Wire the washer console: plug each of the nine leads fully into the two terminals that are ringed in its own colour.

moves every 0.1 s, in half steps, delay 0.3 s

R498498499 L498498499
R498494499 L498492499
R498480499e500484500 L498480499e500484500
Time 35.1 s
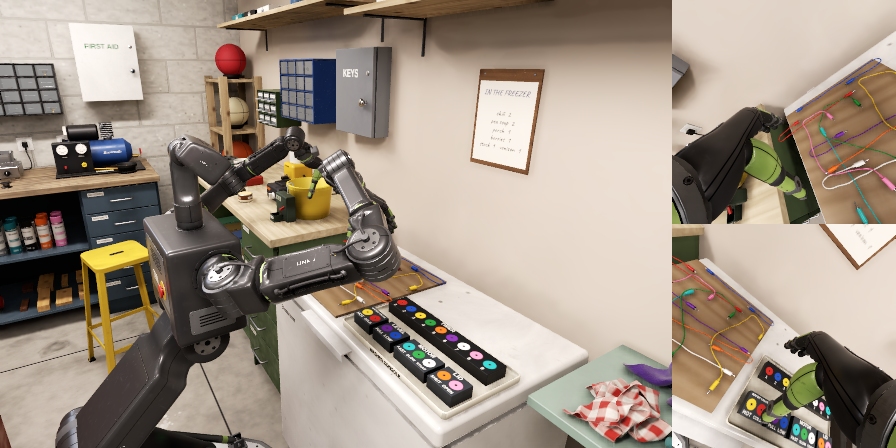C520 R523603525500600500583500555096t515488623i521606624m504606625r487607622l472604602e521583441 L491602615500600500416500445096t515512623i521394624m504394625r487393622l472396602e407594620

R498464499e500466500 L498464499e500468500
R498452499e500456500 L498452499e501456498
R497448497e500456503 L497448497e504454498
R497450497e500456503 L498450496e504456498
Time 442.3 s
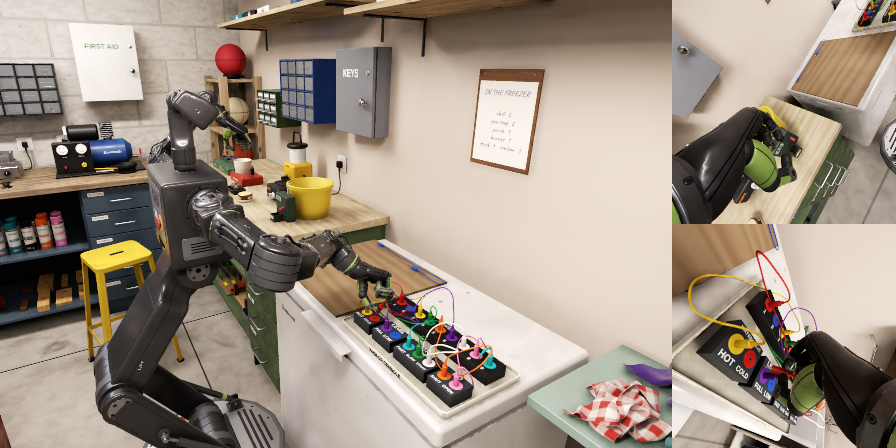C520 R534647496530582451586498551001t518535606i519556608m507545563r490543556l478541551e475587436 L406576666500600502400500499011t518472606i517434608m506457574r490460566l479461559e332583663

hold
hold
hold
R500500503
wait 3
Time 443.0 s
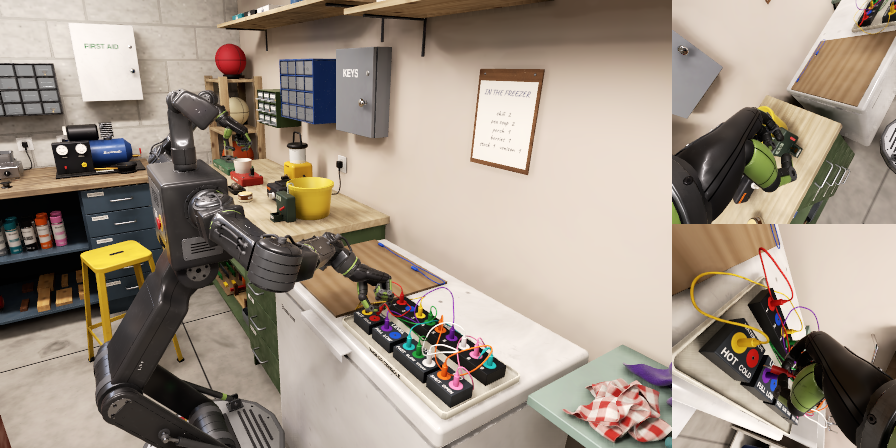C520 R534648496530582451586498551001t518535606i519556608m507545563r490543556l478541551e475587436 L406576666500600502400500499011t518472606i517434608m506457574r490460566l479461559e332583663

R496502505
R492506512
R491510516
R494510516
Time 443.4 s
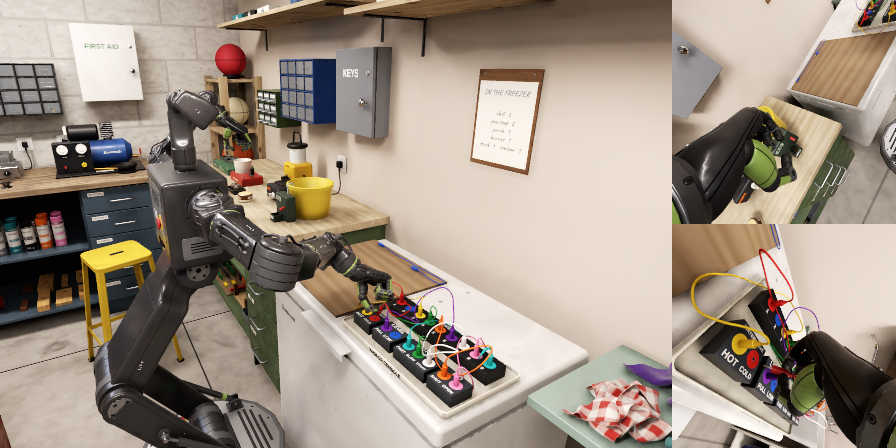C520 R534648496530582451586498551001t518535606i519556608m507545563r490543556l478541551e475587437 L406576666500600502400500499011t518472606i517434608m506457574r490460566l479461559e332583663

R499510510
R502508501
R504508498
R507508495
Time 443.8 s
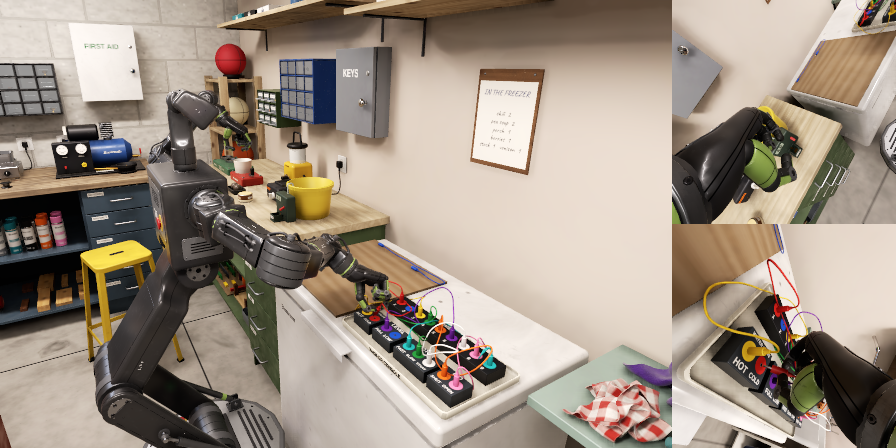C520 R532650500530582451586498551001t518535606i519556608m507545563r490543556l478541551e478587439 L406576666500600502400500499011t518472606i517434608m506457574r490460566l479461559e332583663

R508508497
R507508498
hold
R499500504
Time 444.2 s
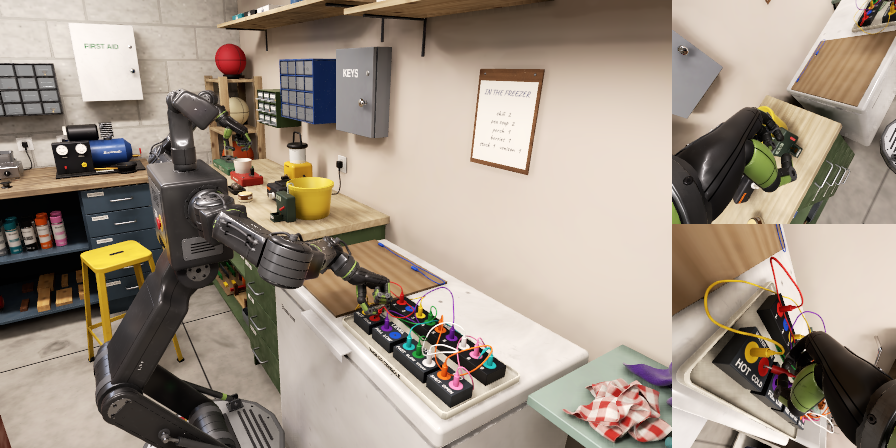C520 R533652499530582451586498551001t517535606i519556608m507545563r490543556l478541551e479587440 L406576666500600502400500499011t518472606i517434608m506457574r490460566l479461559e332583663

R494498510
R491498513
R490500515
R487502515e514492512 Le500502500
